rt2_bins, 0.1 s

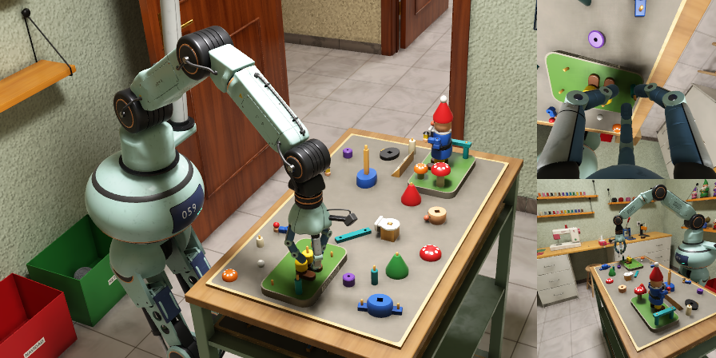R 568 -180 119, -2 -1 -100, -26 -97 2, 26, tips 0 -21 147, 18 11 146, -18 10 147. Base. Camera 1229 -1314 1126, -47 71 -52, 86 51 -9

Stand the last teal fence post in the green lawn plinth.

0 145 143 129 128 128 128 203 128 128 128 128 128 128 128 128 128 128 128 128
